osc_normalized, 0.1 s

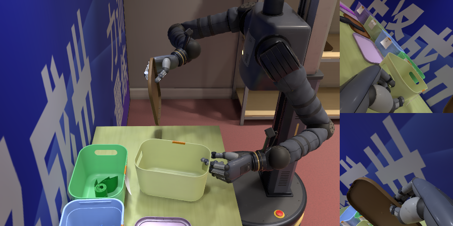R 478 192 229, 19 93 -31, 98 -16 10, 0, tips 16 40 123, 21 53 125, 5 52 124, -12 49 122, -28 50 110. L 318 441 85, 87 -49 -11, -49 -87 0, 3, tips 15 -32 124, 16 -57 126, 6 -43 71, -10 -40 63, -21 -39 57. Camera 453 1259 814, -2 -83 -56, -100 2 1

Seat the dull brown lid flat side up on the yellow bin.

[-0.030, 0.039, 0.037, -0.019, -0.113, 0.028, 1.00, 0.000, 0.000, 0.000, 0.000, 0.000, 0.000, 0.000, 0.000, 0.000, 0.000, 0.000, 0.000, 0.000, 0.000, 0.000, 0.000, 0.000, 0.000, 0.000, 0.000, 0.000, 1.00, 0.000, 0.000, 0.000, 0.000, 0.000, 0.000, 0.000, 0.000, 0.000, 0.000, 0.000, 0.000, 0.000, 0.000, 0.000]
